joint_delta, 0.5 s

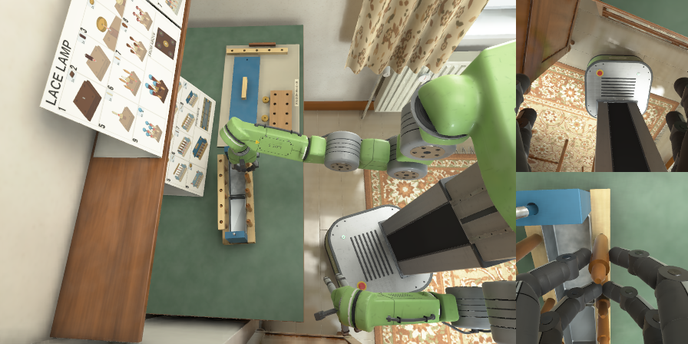R joints 26 -3 76 31 133 130 -59, 524 -401 115, 0 0 -100, -97 23 0, 13, tips 18 -16 147, 18 14 147, -18 7 146, -18 -7 146. L joints -16 -56 96 79 104 165 -150, 374 119 176, 0 0 -100, 0 -100 0, 126, tips 18 74 147, 18 -74 147, -18 -74 147, -18 74 147. Torso joints 748. Base. Camera 513 39 1213, -2 -34 -94, -96 27 -8

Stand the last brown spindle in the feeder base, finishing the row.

R501489480522523474517487t500502500i500498499m500499500r500501499 B500500500
